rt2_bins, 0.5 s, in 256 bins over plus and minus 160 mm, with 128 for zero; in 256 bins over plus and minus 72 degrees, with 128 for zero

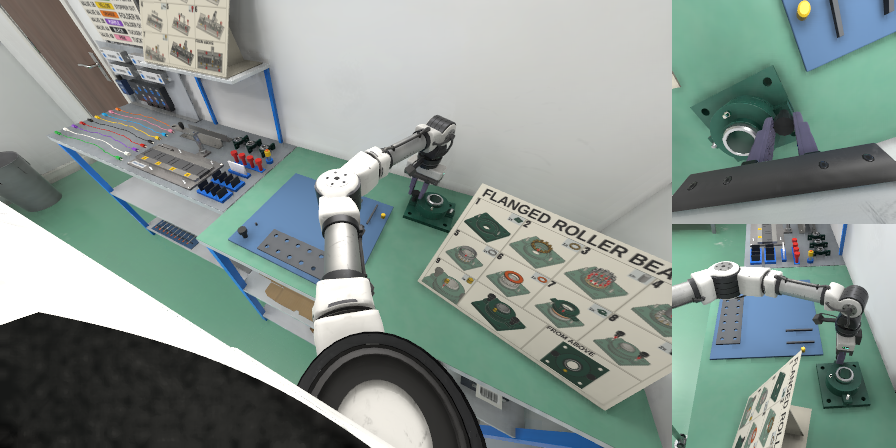R 886 37 917, 0 0 -100, 22 98 0, 26. Base. Head 26 50. Camera 239 34 1442, 58 28 -77, 44 -90 0

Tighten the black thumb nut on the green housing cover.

0 128 128 128 128 128 145 169 128 128 128 128 128
